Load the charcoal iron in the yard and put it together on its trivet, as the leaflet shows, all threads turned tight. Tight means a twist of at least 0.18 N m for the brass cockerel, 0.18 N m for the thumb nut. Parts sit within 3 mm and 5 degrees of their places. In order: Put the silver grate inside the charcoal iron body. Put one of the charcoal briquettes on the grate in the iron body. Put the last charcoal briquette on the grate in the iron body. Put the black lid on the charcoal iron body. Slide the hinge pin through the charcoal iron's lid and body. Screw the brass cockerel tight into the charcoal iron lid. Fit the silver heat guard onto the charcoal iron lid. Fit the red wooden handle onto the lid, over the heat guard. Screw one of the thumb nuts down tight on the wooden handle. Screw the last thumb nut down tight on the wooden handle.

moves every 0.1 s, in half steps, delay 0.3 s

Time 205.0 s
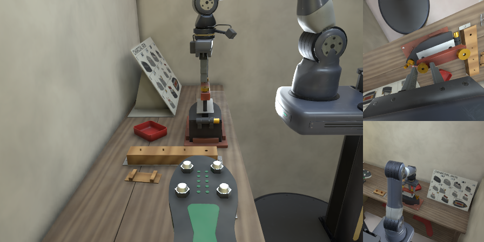C523 R516557463499600500487499401035e583446469

R500502500500546500500
R500502500500588500500
R502502500498608500500
R500502498498612500500
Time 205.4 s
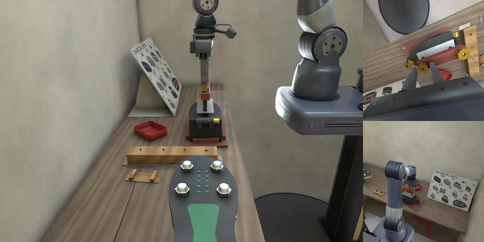C523 R516556463499600500480499402030e583446469

R500502498498612500500
R500502498498610500500
R500502498498612500500
R500502496498612500500
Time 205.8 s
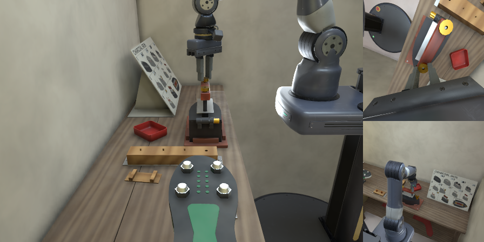C523 R517556464499600500422499437024e583446469

R498502496498612502500
R498502496498612502500
R498502496498610502500
R496502498498612502500
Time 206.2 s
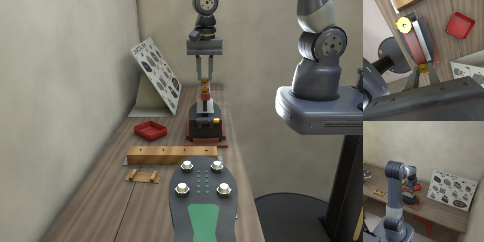C523 R517557464500600500403500526024e583446469

R496502498498614502500
R496502498498610502500
R496502498498610502500
R496502498498612502500
